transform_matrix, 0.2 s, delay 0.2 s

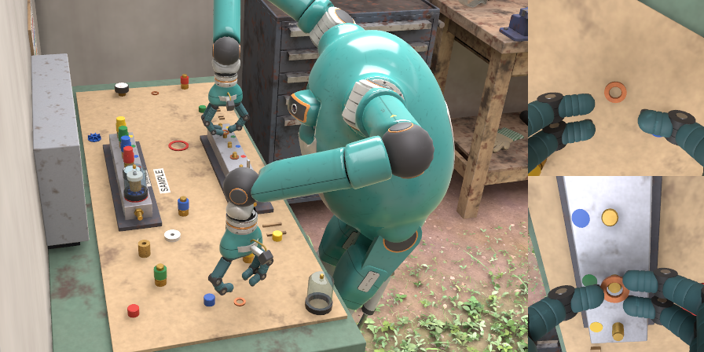R 345 -116 73, 0 -1 -100, 98 18 0, 14, tips 0 -18 130, 12 13 131, -12 13 131. L 345 492 50, 0 0 -100, 84 54 0, 32, tips 0 26 129, 12 -24 130, -12 -24 130. Base. Camera 444 1580 973, -11 -85 -52, -99 10 5
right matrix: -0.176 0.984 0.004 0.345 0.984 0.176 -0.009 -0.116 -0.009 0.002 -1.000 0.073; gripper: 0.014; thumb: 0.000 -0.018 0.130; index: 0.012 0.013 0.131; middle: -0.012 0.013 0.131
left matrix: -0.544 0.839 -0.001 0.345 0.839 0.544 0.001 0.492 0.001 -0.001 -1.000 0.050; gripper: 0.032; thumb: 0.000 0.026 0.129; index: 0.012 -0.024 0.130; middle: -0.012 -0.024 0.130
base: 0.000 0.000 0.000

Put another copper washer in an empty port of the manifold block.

right matrix: -0.178 0.984 0.004 0.346 0.984 0.178 -0.009 -0.116 -0.009 0.002 -1.000 0.061; gripper: 0.000; thumb: 0.000 -0.016 0.128; index: 0.012 0.011 0.130; middle: -0.012 0.010 0.130
left matrix: -0.544 0.839 -0.001 0.345 0.839 0.544 0.001 0.492 0.001 0.000 -1.000 0.050; thumb: 0.000 0.025 0.129
